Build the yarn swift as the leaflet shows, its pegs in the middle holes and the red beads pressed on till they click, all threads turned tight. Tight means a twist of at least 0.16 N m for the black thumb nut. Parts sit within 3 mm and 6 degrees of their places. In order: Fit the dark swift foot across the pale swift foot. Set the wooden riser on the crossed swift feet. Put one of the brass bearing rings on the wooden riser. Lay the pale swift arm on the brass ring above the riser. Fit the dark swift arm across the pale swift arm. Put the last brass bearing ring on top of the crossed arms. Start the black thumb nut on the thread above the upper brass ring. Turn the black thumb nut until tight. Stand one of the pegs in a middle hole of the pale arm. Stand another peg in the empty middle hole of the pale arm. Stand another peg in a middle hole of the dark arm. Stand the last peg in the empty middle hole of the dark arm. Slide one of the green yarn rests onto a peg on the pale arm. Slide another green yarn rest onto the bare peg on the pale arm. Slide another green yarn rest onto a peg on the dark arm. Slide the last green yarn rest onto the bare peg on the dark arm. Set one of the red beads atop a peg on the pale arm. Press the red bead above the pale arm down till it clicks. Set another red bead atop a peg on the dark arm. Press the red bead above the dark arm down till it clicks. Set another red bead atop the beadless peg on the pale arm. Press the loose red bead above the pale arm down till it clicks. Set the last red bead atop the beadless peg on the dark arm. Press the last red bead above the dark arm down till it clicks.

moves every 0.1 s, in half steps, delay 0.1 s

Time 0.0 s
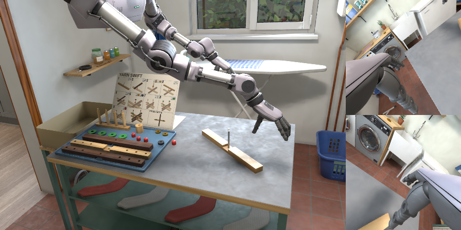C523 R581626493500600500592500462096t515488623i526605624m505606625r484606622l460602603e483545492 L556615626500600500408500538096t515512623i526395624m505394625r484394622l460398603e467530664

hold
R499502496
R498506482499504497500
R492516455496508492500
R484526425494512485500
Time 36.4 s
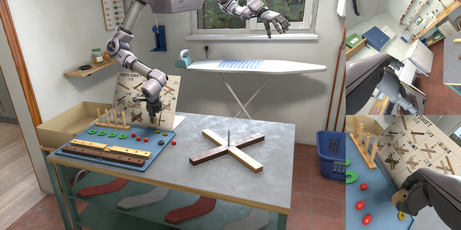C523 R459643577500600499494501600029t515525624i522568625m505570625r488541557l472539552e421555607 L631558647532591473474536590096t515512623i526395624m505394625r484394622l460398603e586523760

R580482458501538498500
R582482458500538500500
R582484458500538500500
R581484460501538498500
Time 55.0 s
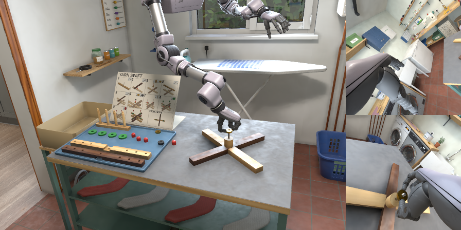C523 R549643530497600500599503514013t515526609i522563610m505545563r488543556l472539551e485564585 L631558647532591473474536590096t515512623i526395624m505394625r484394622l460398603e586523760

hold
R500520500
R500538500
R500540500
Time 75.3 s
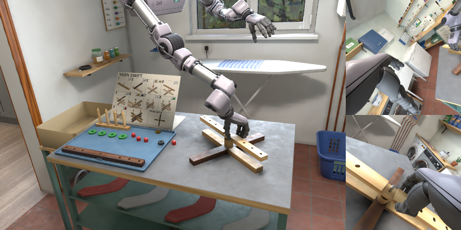C523 R553643522499600505587499549035t516521624i523571626m505571625r487570622l468566610e490547553 L605558622532591473474536589096t515512623i526395624m505394625r484394622l460398603e559523735

Rt500497500i500505500m500505500r500505500l499505500
Rt499492500i501508500m500509500r499507500l498511500
Rt499492500m500509500r499508500l498512500
Rt499496500i500503500m500504500r500504500
hold
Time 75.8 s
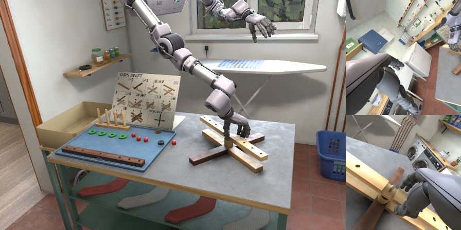C523 R553643522499600505587499549050t515514624i523579626m505580625r486578622l466578610e490547553 L605558622532591473474536589096t515512623i526395624m505394625r484394622l460398603e559523735

Rt500501500i500499500m500498500
R500488500
R500468500
R487452502500498500500
R461446503500496500500
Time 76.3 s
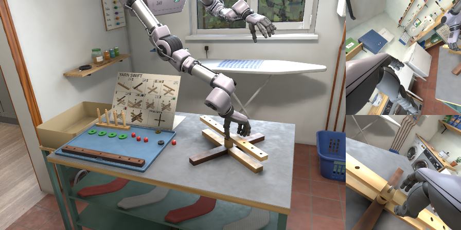C523 R553640522499600505587499549048t515515624i523578626m505578625r486579622l465579610e487551556 L605558622532591473474536589096t515512623i526395624m505394625r484394622l460398603e559523735

R427454502500492500500
R401470504500488500500
R389484502500486500500
R384494504500486500500
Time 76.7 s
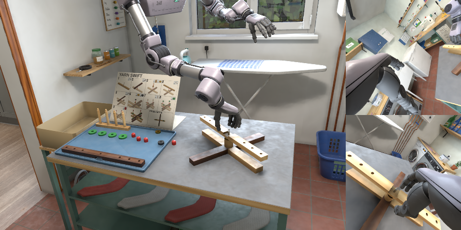C523 R540630523499600504585499553048t515515624i523578626m505578625r486579622l465579610e472562564 L605558622532591473474536589096t515512623i526395624m505394625r484394622l460398603e559523735

R384500504500486500500
R380502503500486500500
R380502503500486500500
R382504504500484500500
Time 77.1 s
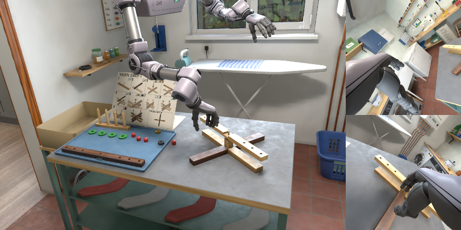C523 R516629524499600503579499561048t515515624i523578626m505578625r486579622l465579610e451567567 L605558622532591473474536589096t515512623i526395624m505394625r484394622l460398603e559523735

R387508503500486500500
R387512501500486500500
R385518503500486500500
R389522504500486500500
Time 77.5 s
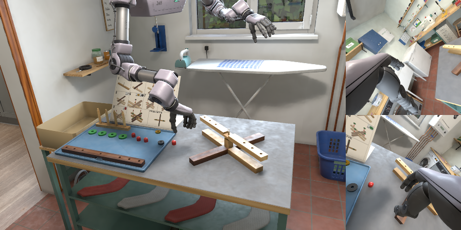C523 R495630524499600502573499568048t515515624i523578626m505578625r486579622l465579610e429566565 L605558622532591473474536589096t515512623i526395624m505394625r484394622l460398603e559523735

R391522505500486500500
R387524503500486500500
R385524503500486500500
R389524504500486500500
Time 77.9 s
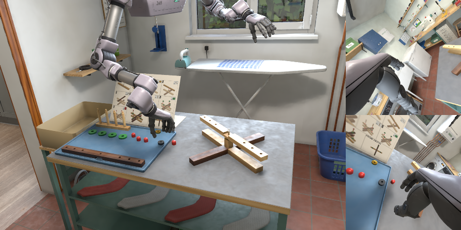C523 R469635525499600502565499576048t515515624i523578626m505578625r486579622l465579610e410559563 L605558622532591473474536589096t515512623i526395624m505394625r484394622l460398603e559523735

R387524503500486500500
R389524504498486499500
R387522503498486499500
R386524505500486500500
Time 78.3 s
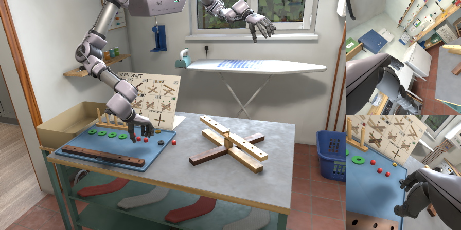C523 R446640526500600501557499582048t515515624i523578626m505578625r486579622l465579610e397551560 L605558622532591473474536589096t515512623i526395624m505394625r484394622l460398603e559523735

R387524503500486500500
R393522503500488500500
R406518503498488499500
R425514502498490499500
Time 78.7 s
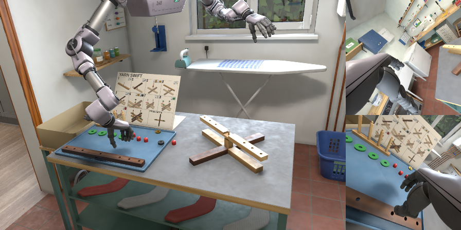C523 R422645527500600501549499587048t515515624i523578626m505578625r486579622l465579610e390544558 L605558622532591473474536589096t515512623i526395624m505394625r484394622l460398603e559523735

R455510501
R478506501
hold
R500500500
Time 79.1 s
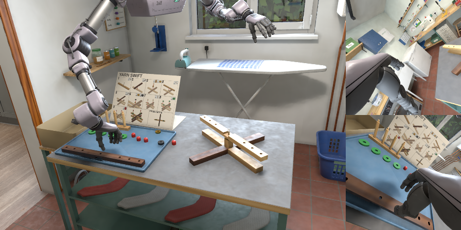C523 R411647527501600500545499589048t515515624i523578626m505578625r486579622l465579610e388543558 L605558622532591473474536589096t515512623i526395624m505394625r484394622l460398603e559523735

hold
hold
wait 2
R496518494499494502500t500501500i500498499r500498500l500498500
R493538489499490502500t500508499i500495499m500498500
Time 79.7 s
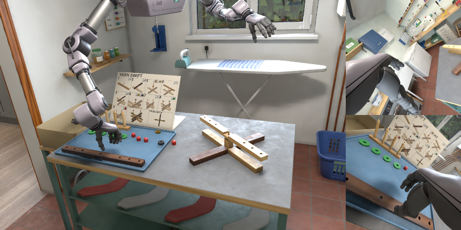C523 R411647527500600500544500590048t515515624i523578626m505578625r486579622l465579610e388543558 L605558622532591473474536589096t515512623i526395624m505394625r484394622l460398603e559523735

R496550488500490500500t500501500i500499500m500499500l500500499
R494552492500492500500t500505500i500498500m500498500l500499500
R498542495t500498500i500501500m500499500
R500532500t500498500i500501500
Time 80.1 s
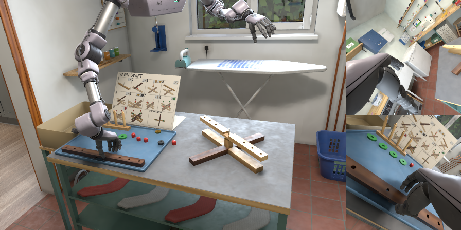C523 R410657525501600500539500592041t515520624i523575625m505576625r487577622l466578609e400551556 L605558622532591473474536589096t515512623i526395624m505394625r484394622l460398603e559523735

R500518500499500502500
hold
hold
hold
Rt500503500i500497500m500497500r500496500l500498500
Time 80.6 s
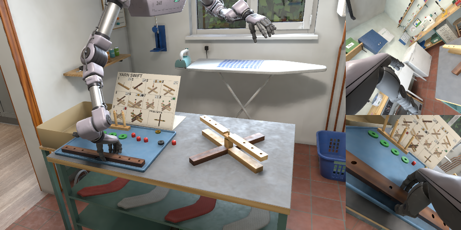C523 R410661525500600500538500592043t515518624i523576625m505576625r487577622l466577610e406554555 L605558622532591473474536589096t515512623i526395624m505394625r484394622l460398603e559523735

Rt500504500i500495500m500495500r500495500l501496500
Rt500504500r500495500
Rt500504500i500496500m500495500r500495500l501496500
Ri500496500m500495500r500495500l501496500
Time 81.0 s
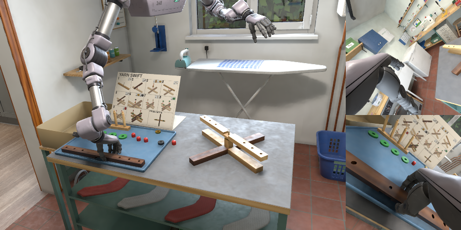C523 R410661525500600500538500592035t515521624i523572625m505572625r487571622l466573610e406554555 L605558622532591473474536589096t515512623i526395624m505394625r484394622l460398603e559523735

Rt500498500i500496500m500500501r500495500l501496500
Rt501509498i500496499m500498499r500498499l501495500
Rt503531490i499487496m500493497r500496499
Rt505548478i498478492m500487495r500494498
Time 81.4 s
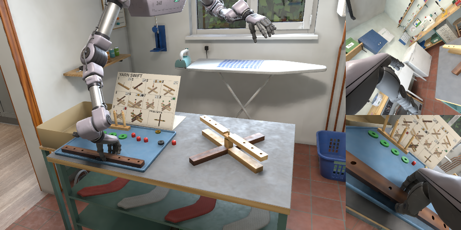C523 R410661524500600500538500592032t515522624i522569625m505569625r487569622l468567610e406554555 L605558622532591473474536589096t515512623i526395624m505394625r484394622l460398603e559523735

Rt506550474i498474490m500486494r501493498
R500488500t507550474i498472489m500484494r501492498l500499500
R501466498l500498500
R503446497500502500500
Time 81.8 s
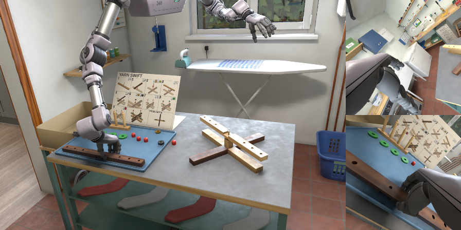C523 R410659525500600500538500592029t515525624i522569625m505569625r487569622l468566610e405554555 L605558622532591473474536589096t515512623i526395624m505394625r484394622l460398603e559523735

R513434494500508500500
R536442489500518500500
R560462480500528500500
R579476472501536498500
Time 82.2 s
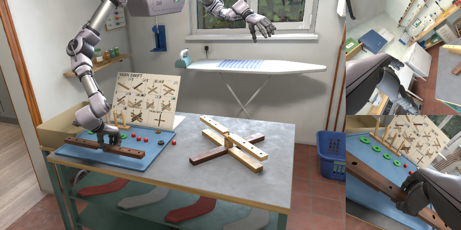C523 R415648523499600499546501589029t515525624i522569625m505569625r487569622l468564610e392545556 L605558622532591473474536589096t515512623i526395624m505394625r484394622l460398603e559523735

R583480469501540498500
R580480470502540501500
R582480471500540500500
R582480471500540500500
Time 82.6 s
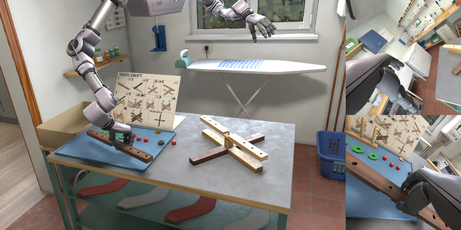C523 R431644517499600500569500573029t515525624i522569625m505569625r487569622l468564610e393545555 L605558622532591473474536589096t515512623i526395624m505394625r484394622l460398603e559523735

R579480472500540500500
R580480470500538500500
R582480471501538498500
R580480470500538500500
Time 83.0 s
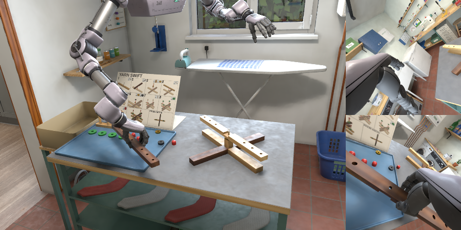C523 R448640511499600500586501551029t515525624i522569625m505569625r487569622l468564610e396547554 L605558622532591473474536589096t515512623i526395624m505394625r484394622l460398603e559523735

R579480472498540499500
R579480472498540499500
R579482472500540500500
R580480470500538500500
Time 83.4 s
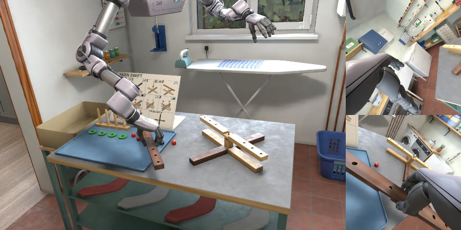C523 R465636505499600500597501524029t515525624i522569625m505569625r487569622l468564610e401552556 L605558622532591473474536589096t515512623i526395624m505394625r484394622l460398603e559523735

R584480472501538498500
R579480472500538500500
R579480472500540500500
R582478471498540499500
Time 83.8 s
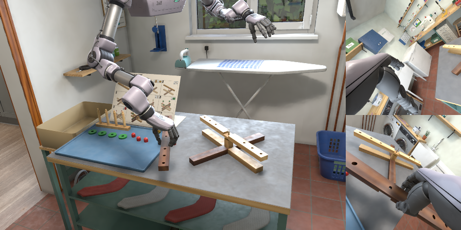C523 R482632499499600500600501497029t515525624i522569625m505569625r487569622l468564610e411558559 L605558622532591473474536589096t515512623i526395624m505394625r484394622l460398603e559523735

R582480471498540499500
R580480470500538500500
R582480471500538500500
R582480471500540500500
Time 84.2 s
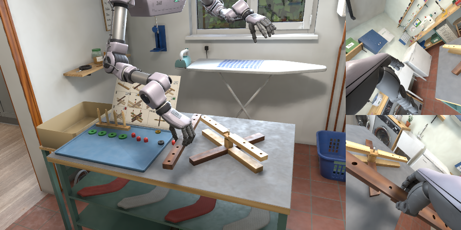C523 R498628493500600500595500469029t515525624i522569625m505569625r487569622l468564610e426564562 L605558622533591473474536589096t515512623i526395624m505394625r484394622l460398603e559523735

R581480473500540500500
R579482472500538500500
R577482472500538500500
R570484475500534500500
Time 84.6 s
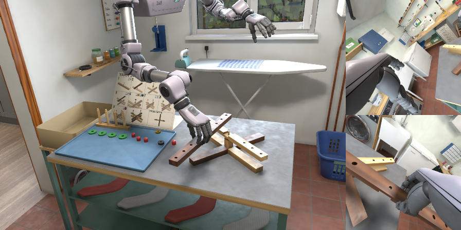C523 R515624487500600501583500444029t515525624i522569625m505569625r487569622l468564610e445567564 L605558622533591473474536589096t515512623i526395624m505394625r484394622l460398603e559523735

R555486481498526499500
R533492490498516499500
R514496496
hold
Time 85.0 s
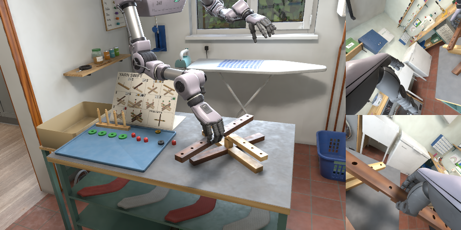C523 R525622484500600500572500431029t515525624i522569625m505569625r487569622l468564610e459565564 L605558622532591473474536589096t515512623i526395624m505394625r484394622l460398603e559523735

hold
hold
B500503499
B500511494
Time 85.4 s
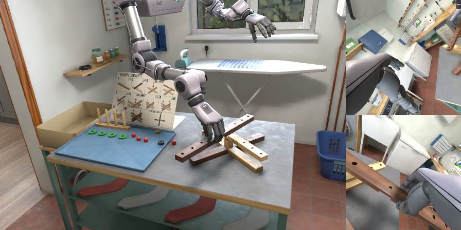C523 R525622484500600500572500431029t515525624i522569625m505569625r487569622l468564610e459565565 L605558622532591473474536589096t515512623i526395624m505394625r484394622l460398603e559523735

B500522488
B501534481
B501544476
B501552471
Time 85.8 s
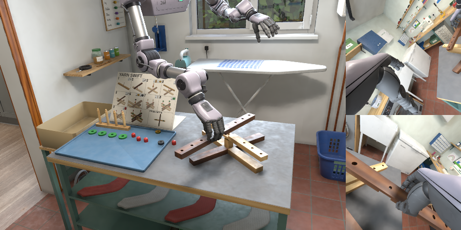C523 R526622488500600500570500429029t515525624i522569625m505569625r487569622l468564610e463565571 L610558624532591472476536590096t515512623i526395624m505394625r484394622l460398603e568523738

B502560467
B502566464
R503498499 B502569462
B502569462
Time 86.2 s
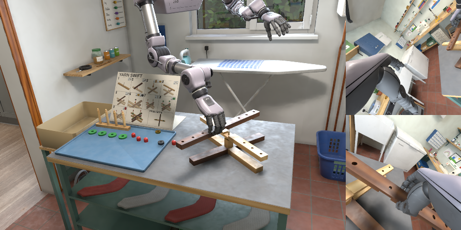C523 R530622503500600500562500422029t515525624i522569625m505569625r487569622l468564610e474565589 L628558629528591469486536592096t515512623i526395624m505394625r484394622l460398603e594523746

B502567463
B503566463
B502561466
B502553471
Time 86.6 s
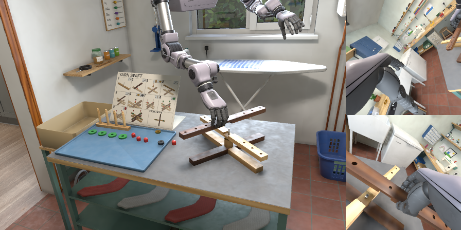C523 R536622517500600500553500415029t515525624i522569625m505569625r487569622l468564610e489565609 L646558632525591466496536593096t515512623i526395624m505394625r484394622l460398603e626523752

B501545476
B501534481
B500523487
B500512493
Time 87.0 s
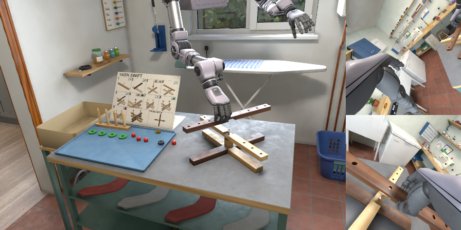C523 R540622525500600500548500412029t515525624i522569625m505569625r487569622l468564610e501565621 L658558633523591464502536593096t515512623i526395624m505394625r484394622l460398603e648523754

hold
hold
hold
hold
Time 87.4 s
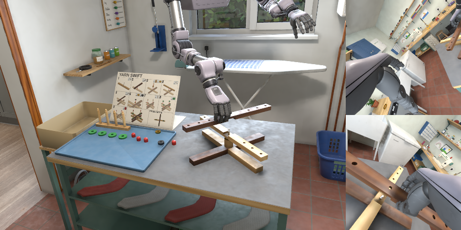C523 R540622526500600500547500412029t515525624i522569625m505569625r487569622l468564610e503565623 L659558633522591464503536593096t515512623i526395624m505394625r484394622l460398603e651523754

hold
hold
R500514500
R498528499
R497536501
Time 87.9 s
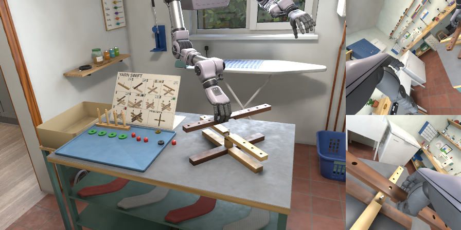C523 R540623526500600500547500412029t515525624i522569625m505569625r487569622l468564610e503565623 L659558633522591464503536593096t515512623i526395624m505394625r484394622l460398603e651523754

R498532499
R500518500
R500506500
hold
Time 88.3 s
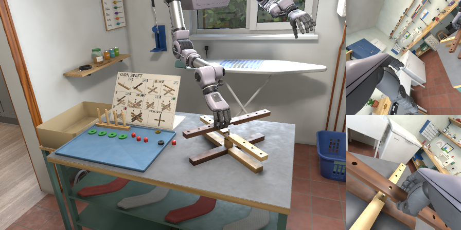C523 R540629526500600500547500412029t515525624i522569625m505569625r487569622l468564610e503565622 L659558633522591464503536593096t515512623i526395624m505394625r484394622l460398603e651523754

hold
hold
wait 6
R499516497503502497500
R499530497504502495500
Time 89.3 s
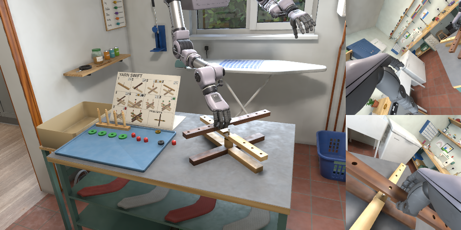C523 R540629526500600500547500412029t515525624i522569625m505569625r487569622l468564610e503565622 L659558633522591464503536593096t515512623i526395624m505394625r484394622l460398603e651523754

R499532497
R501524498501500498500
R501522498
R500518500
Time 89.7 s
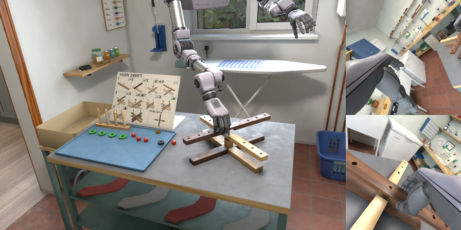C523 R540636526502600502546500411029t515525624i522569625m505569625r487569622l468564610e504564620 L659558633522591464503536593096t515512623i526395624m505394625r484394622l460398603e651523754

R499510502
R500504500
hold
Rt508549474m500485495r500491497
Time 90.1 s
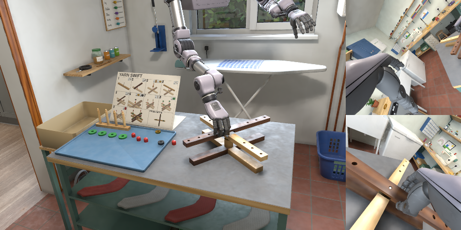C523 R540638526502600502546500411029t515525624i522569625m505569625r487569622l468564610e505564619 L659558633522591464503536593096t515512623i526395624m505394625r484394622l460398603e651523754

hold
R500504500
R500508500
R500512500
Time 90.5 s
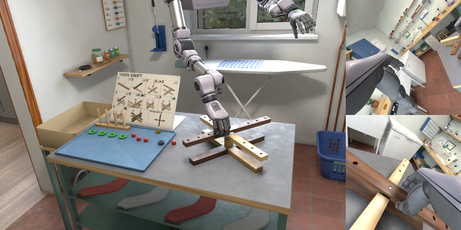C523 R539639526502600502546500411029t516524624i522569625m505569625r487568621l468564610e505564619 L659558633522591464503536593096t515512623i526395624m505394625r484394622l460398603e651523754

R500512500r500493498
hold
hold
R500504500
